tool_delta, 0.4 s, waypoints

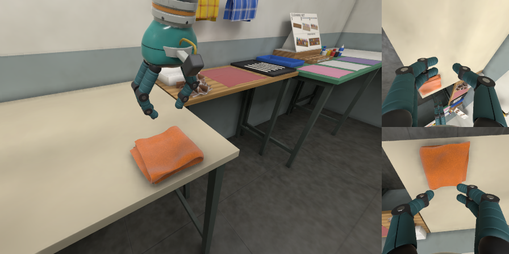R -51 142 287, -18 97 17, -84 -6 -53, 44, tips 0 -31 146, 12 30 147, -12 30 147. L -323 126 136, 1 84 55, -47 -48 74, 28, tips 0 23 145, 12 -22 147, -12 -22 146. Base. Head -31 34. Camera 1060, 0 56 83, 100 0 0

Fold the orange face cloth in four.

R503418527472527505502t500499500i500501500m500501500 L500500500500500500501t500500500i500500500m500499500 B500500500
